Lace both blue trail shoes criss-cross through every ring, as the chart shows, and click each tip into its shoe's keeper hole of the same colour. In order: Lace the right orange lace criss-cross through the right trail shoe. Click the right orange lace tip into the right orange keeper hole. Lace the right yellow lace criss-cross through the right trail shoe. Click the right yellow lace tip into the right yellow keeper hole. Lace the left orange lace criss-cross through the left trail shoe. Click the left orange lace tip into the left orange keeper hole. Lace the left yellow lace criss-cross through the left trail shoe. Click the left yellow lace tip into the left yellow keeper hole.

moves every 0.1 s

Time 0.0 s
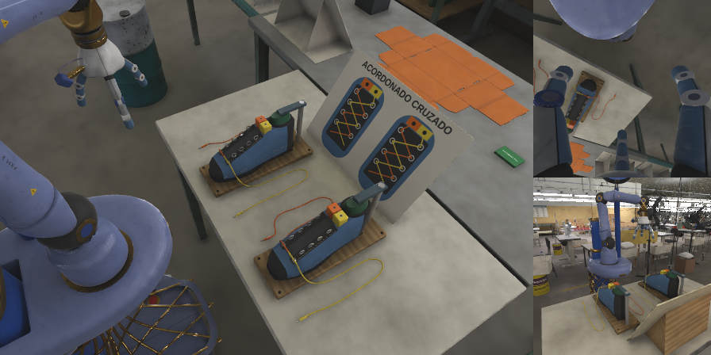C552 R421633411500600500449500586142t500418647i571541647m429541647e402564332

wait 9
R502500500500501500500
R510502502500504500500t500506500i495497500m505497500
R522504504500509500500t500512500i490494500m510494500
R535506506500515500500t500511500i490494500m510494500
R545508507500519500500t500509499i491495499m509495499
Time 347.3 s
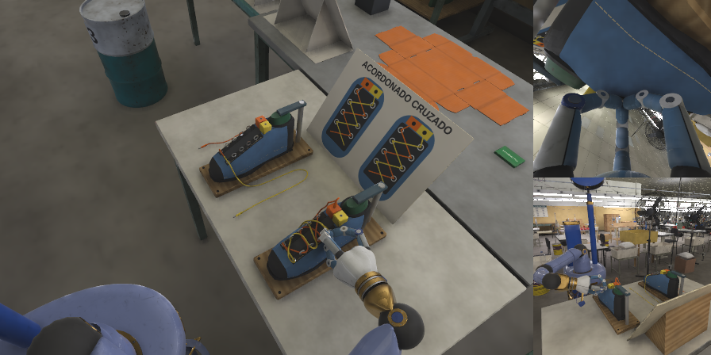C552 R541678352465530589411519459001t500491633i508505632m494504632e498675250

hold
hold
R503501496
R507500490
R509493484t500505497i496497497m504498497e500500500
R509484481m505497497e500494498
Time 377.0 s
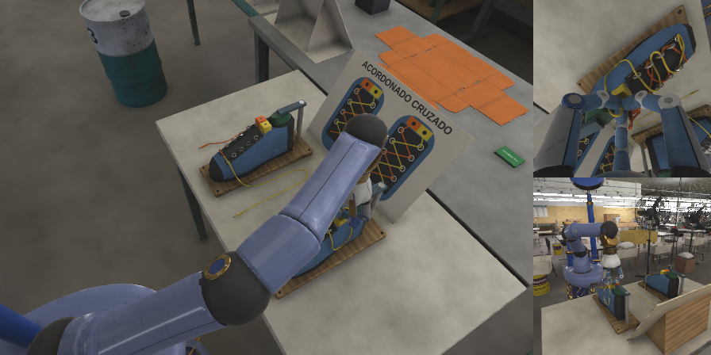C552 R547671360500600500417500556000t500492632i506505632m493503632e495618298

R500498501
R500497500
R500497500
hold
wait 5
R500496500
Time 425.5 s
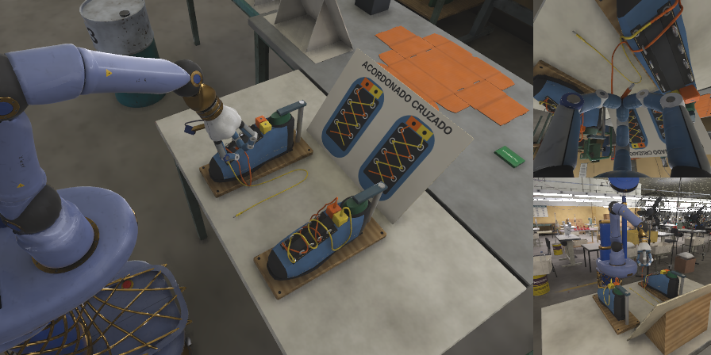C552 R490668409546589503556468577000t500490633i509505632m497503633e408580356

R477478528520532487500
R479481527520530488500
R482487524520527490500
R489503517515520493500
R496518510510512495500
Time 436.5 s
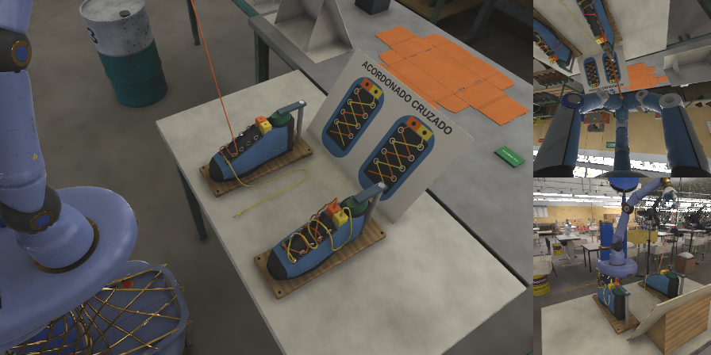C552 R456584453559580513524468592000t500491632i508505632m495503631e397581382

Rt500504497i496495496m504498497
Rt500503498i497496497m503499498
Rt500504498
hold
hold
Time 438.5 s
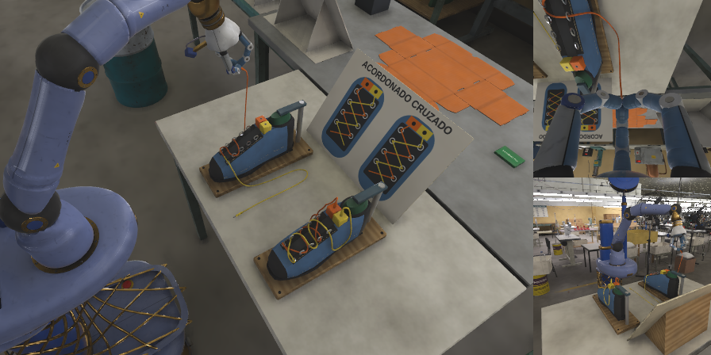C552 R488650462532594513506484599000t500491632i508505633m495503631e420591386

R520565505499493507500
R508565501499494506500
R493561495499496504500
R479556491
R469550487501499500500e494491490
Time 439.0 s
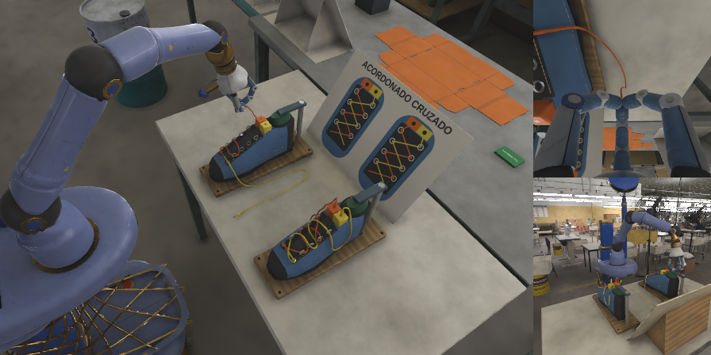C552 R486681461524596513501486599000t500491632i508505633m495503631e429598387

R465547485
R464546484
R463544486
R467537486
R472527487
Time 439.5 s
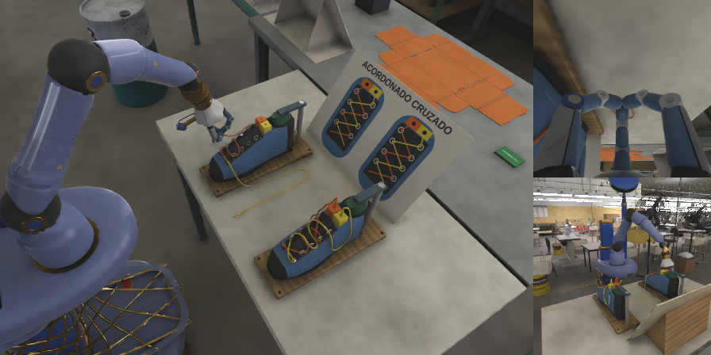C552 R468704453525596514500485599000t500491632i508505633m495503631e424594387

R477518488
R479512488
R480509489
R482507490
R489504494
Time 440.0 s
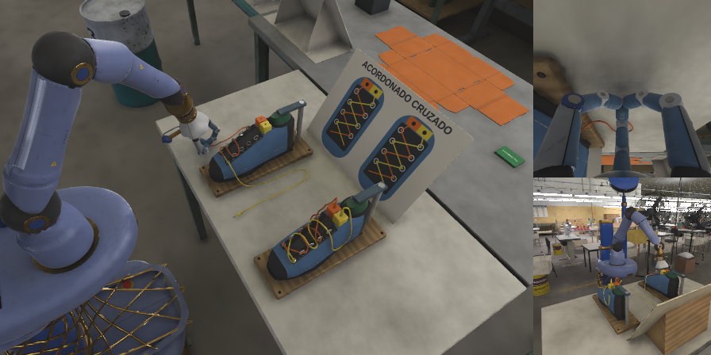C552 R457709448524596515500485599000t500491632i508505633m495503631e418591387

R496501497499500501500
R500500499
hold
hold
Rt500504498i496497497m503498498
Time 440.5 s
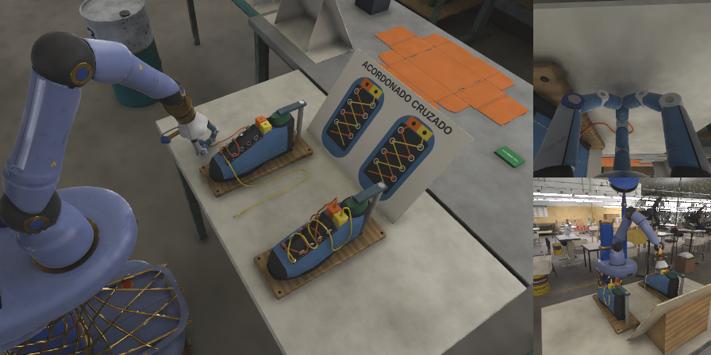C552 R457709447524596514500486599000t500491632i509504633m495503631e418591387

Rt500501499i498499499m501499499
Rt500499500i501500500m499500500
Rt500498500i501501500m499501500
Rt500498500i502501500m498501500
Rt500497500i502501500m498501500
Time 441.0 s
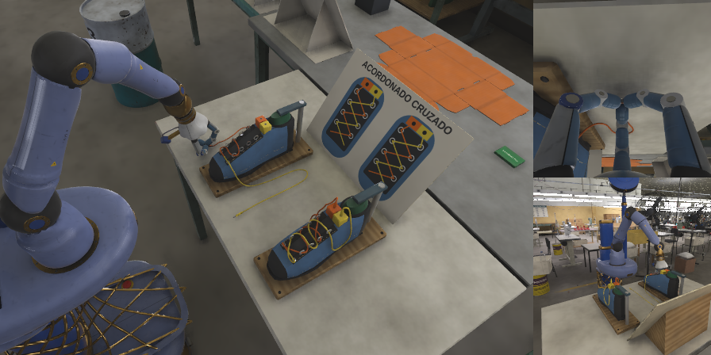C552 R457710447524596514500486599004t500489632i510506633m493504631e418591387

Rt500496500i504502500m495503500
Rm495503501
Rm495503501
Rt500499500
R500499500m498501501
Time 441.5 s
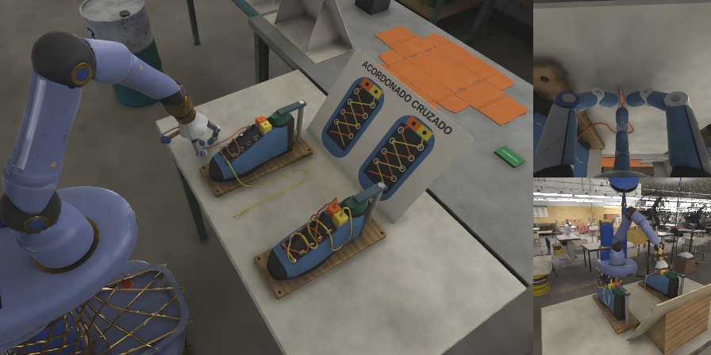C552 R457710447524596514500486599014t500485632i513507633m487507632e418591387

R501494500
R501489501500502502500
R503490501499509506500
R507495501498516510500
R510500503497521513500
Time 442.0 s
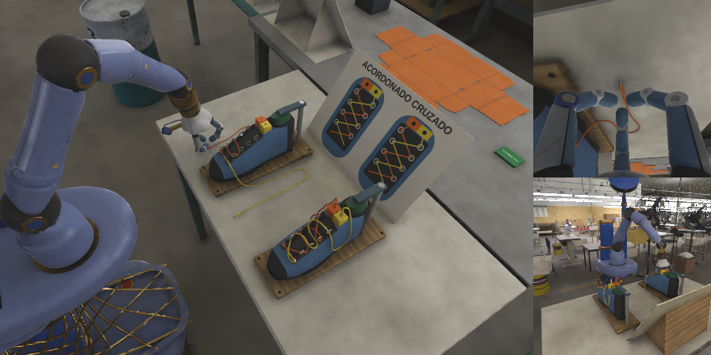C552 R459706448516598509517489598015t500485632i514507633m487508633e420592386

R511502502496523514500
R509502502495521513500
R507502502496516510500
R504501501497509505500
hold
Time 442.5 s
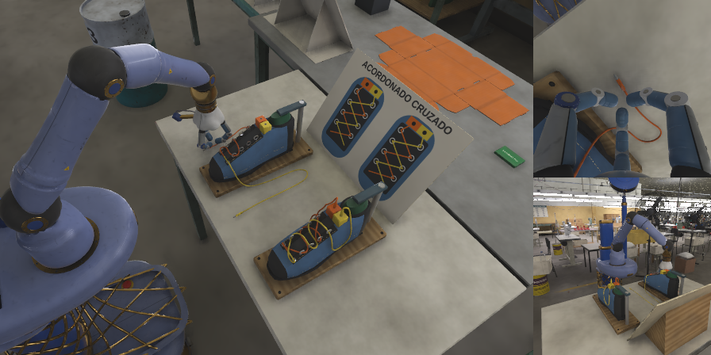C552 R462707448500600500545500589015t500485632i514507633m487508633e429599389

hold
R500500500
R500501500
R498505501500498500500
R495510501500497500500
R495512501500497500500
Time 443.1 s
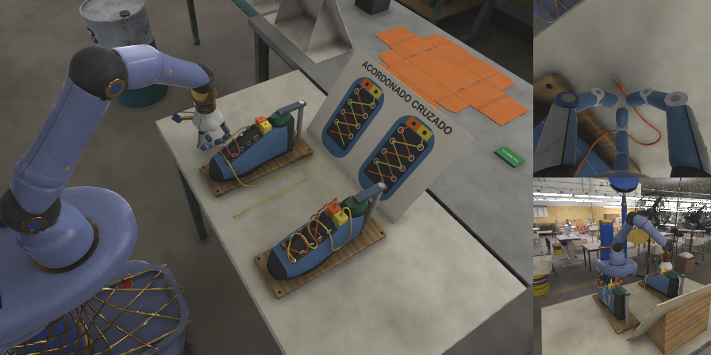C552 R461709449500600500543500590015t500485632i514507633m487508633e429600390

R497511500
R499507500
hold
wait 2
R500500500
R500502500
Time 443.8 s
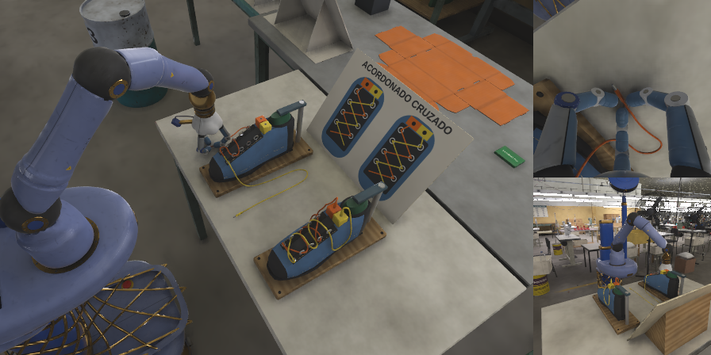C552 R460712449500600500541500591015t500485632i514507633m487508633e430601391

R500503500
R500503500
R500503500
R500504500
R500500500
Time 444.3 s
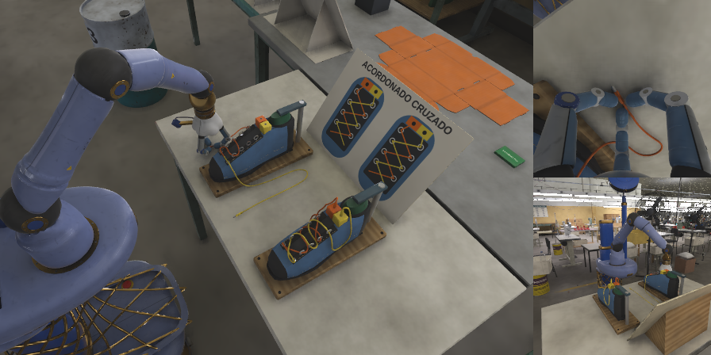C552 R460713449500600500541500591014t500485632i513507632m487507632e430602392

Ri500501501
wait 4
R500500499
Rt500503500i498499500m502499500
R500501499t500505500i496498500m504498500
R500501499m504498500
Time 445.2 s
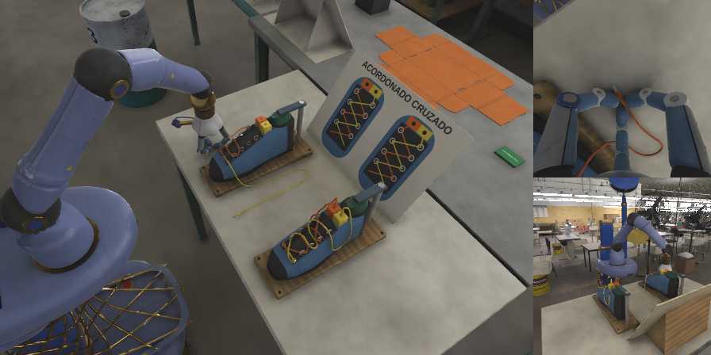C552 R460713449500600500541500591010t500487632i512507632m488507632e430601391

Rt500504500i496498500m504498500
Rt500504500i496498500m504498500
Rt500499500i501500500m504498500
Ri501500500m505497500
hold
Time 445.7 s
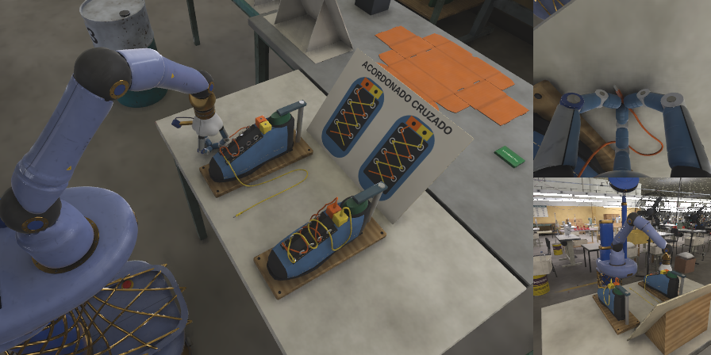C552 R460713448500600500541500591004t500489633i510506633m493504633e430601391

Rm505497500
Rm504497500
Rm505497500
Rt500502499i497499498m502499498
Rt500505497i494497496m504498495
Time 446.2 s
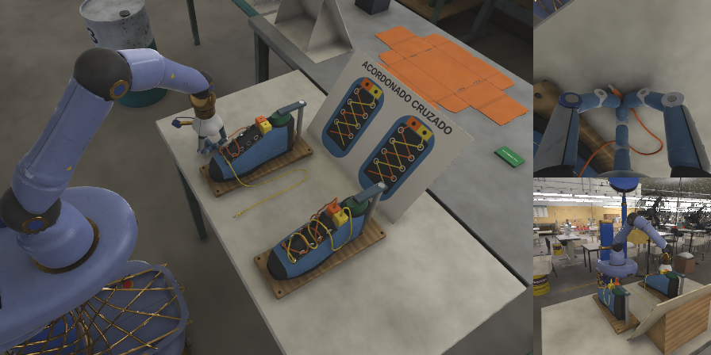C552 R461713448500600500541500591002t500488633i511505633m497502633e430601391

Rt500506496i491496494m507496493
Ri492496495m507496494
hold
hold
R500494500t500504498i493497496m506497495
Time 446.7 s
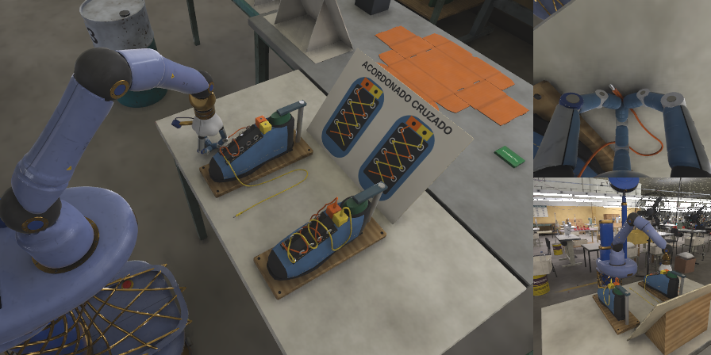C552 R460713448500600500541500591001t500490632i510505632m496502632e430601391

R500487500i494497496m506497496
R500480500m505497496
R500478500t500503498i494497497
R500485500i495498497
Rm505498496
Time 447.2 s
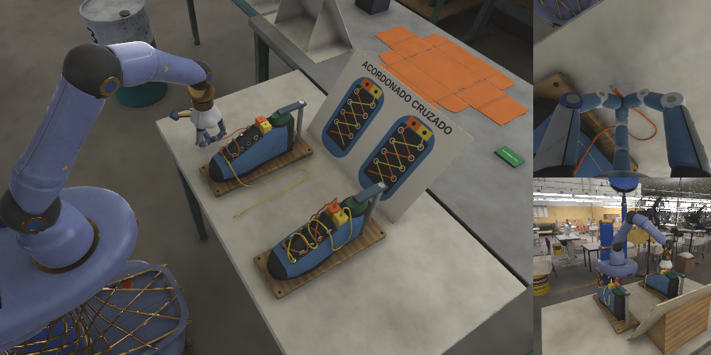C552 R460705448500600500541500591001t500490632i510505632m496502632e427598389

Rm505498497
R500500500
Rm504498497
R500498499501499500500t500502499i496498498
R501490498502493499500i497499498m503499498
